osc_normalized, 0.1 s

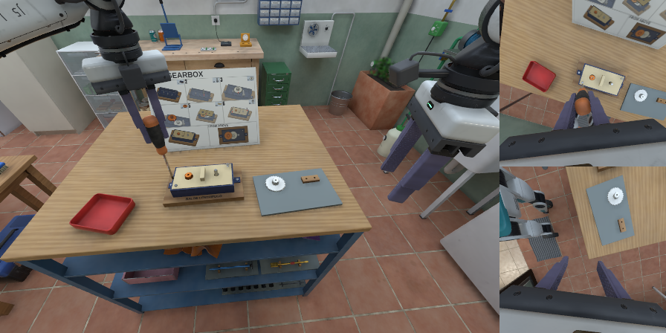R 409 -270 1089, 0 0 -100, 96 -27 0, 71. L 521 239 1106, -1 0 -100, 56 -83 -1, 29. Camera 152 3 1369, 71 2 -70, 3 -100 0

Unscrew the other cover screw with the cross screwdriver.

[0.000, 0.000, 0.000, 0.000, 0.000, 0.000, -0.11, -0.001, 0.003, -0.026, 0.000, 0.000, 0.000, 1.00]
